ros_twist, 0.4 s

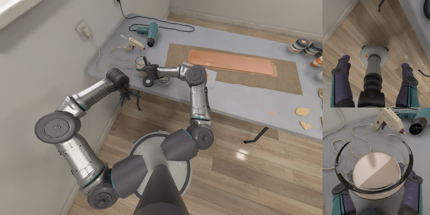R 542 -153 60, 84 9 -53, 11 -99 0, 73, tips 0 -43 97, 8 42 97, -8 42 97. L 326 2 102, 0 0 -100, 0 -100 0, 83, tips 0 50 96, 8 -49 97, -8 -49 97. Camera 33 -26 596, 35 -18 -92, -45 -89 0

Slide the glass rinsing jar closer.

right_twist: {linear: {x: -0.001, y: 0.001, z: -0.003}, angular: {x: 0.00, y: 0.00, z: -0.02}}
right_gripper: {position: 0.059}
right_thumb: {thumb_x: 0.000, thumb_y: -0.033, thumb_z: 0.009}
right_index: {index_x: 0.000, index_y: 0.027, index_z: 0.005}
right_middle: {middle_x: 0.000, middle_y: 0.027, middle_z: 0.005}
left_twist: {linear: {x: 0.000, y: 0.000, z: 0.000}, angular: {x: 0.00, y: 0.00, z: 0.00}}
left_gripper: {position: 0.083}
left_thumb: {thumb_x: 0.000, thumb_y: 0.000, thumb_z: 0.000}
left_index: {index_x: 0.000, index_y: 0.000, index_z: 0.000}
left_middle: {middle_x: 0.000, middle_y: 0.000, middle_z: 0.000}
